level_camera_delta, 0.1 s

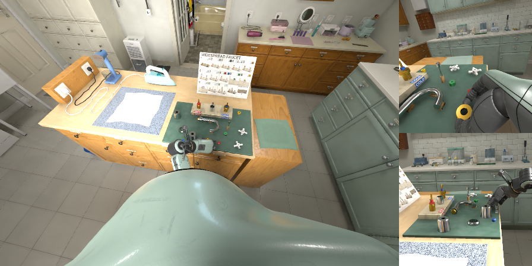R 50 727 430, 15 74 65, 97 0 -23, 17, tips 20 32 148, 21 82 149, 8 53 83, -14 49 75. Camera 762, 0 83 56, 100 0 0

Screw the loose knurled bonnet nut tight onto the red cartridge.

R501491500492490502486t501502500i499498500m500500496r500501497
